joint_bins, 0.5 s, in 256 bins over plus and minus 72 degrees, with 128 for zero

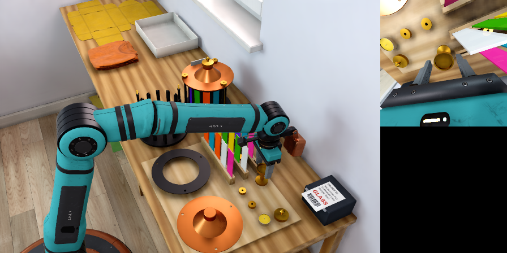R joints 18 13 92 0 75 -2, 744 -224 85, 0 0 -100, 29 96 0, 60. Camera 84 -806 1072, 39 62 -68, 83 -56 -3

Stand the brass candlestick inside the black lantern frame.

128 128 128 128 128 128 19
